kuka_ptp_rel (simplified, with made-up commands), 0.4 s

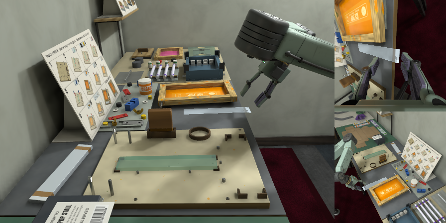R joints -15 112 82 144 98 99 -40, 504 -247 52, 58 0 -82, -82 -1 -58, 56. Torso joints 587. Base. Camera 711 722 454, 9 -90 -42, -100 -7 -7

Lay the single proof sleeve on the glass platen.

PTP_REL {A1 0.03, A2 -1.95, A3 7.33, A4 -0.30, A5 7.04, A6 -2.77, A7 -0.21}
